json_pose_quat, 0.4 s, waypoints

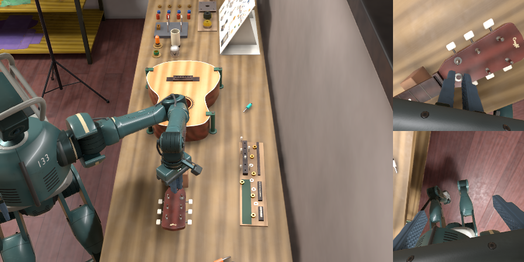R 324 -140 1132, 0 0 -100, 0 -100 0, 110. L 312 411 935, 0 2 -100, 28 -96 -2, 13. Base. Camera 1218 15 2132, -64 34 -69, 48 88 -2
{"right": {"position": [0.324, -0.140, 1.132], "rotation": [0.001, -1.000, 0.000, 0.000], "gripper": 0.110}, "left": {"position": [0.312, 0.411, 0.935], "rotation": [0.010, -0.990, -0.143, -0.002], "gripper": 0.013}, "base": [0.000, 0.000, 0.000]}

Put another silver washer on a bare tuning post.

{"left": {"position": [0.305, 0.383, 0.928], "rotation": [0.001, -0.990, -0.144, -0.004], "gripper": 0.010}}
